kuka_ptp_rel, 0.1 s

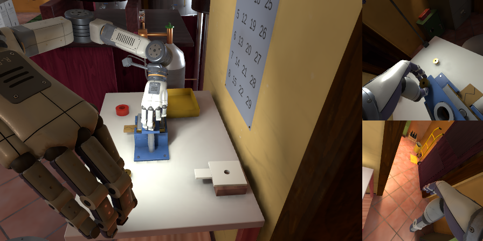R joints 97 13 -57 79 55 -106 52, 624 -35 398, 0 0 -100, 100 0 0, 96, tips 15 -12 123, 21 106 124, 4 106 125, -13 107 122, -28 104 102. L joints 108 86 -116 94 126 -69 -73, 446 437 126, -1 0 -100, -30 95 1, 22, tips 13 -28 124, 24 -66 125, 6 -65 125, -10 -41 57, -22 -41 52. Torso joints 639. Base. Camera 785 -161 598, -30 77 -56, 92 38 3

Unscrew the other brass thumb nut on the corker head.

R: PTP_REL {A1 -0.01, A2 0.00, A3 -0.01, A4 -0.07, A5 -0.01, A6 0.05, A7 -0.04}
L: PTP_REL {A1 -0.70, A2 2.65, A3 1.21, A4 4.16, A5 -6.77, A6 4.51, A7 12.92}
L: GRIP(7.2)
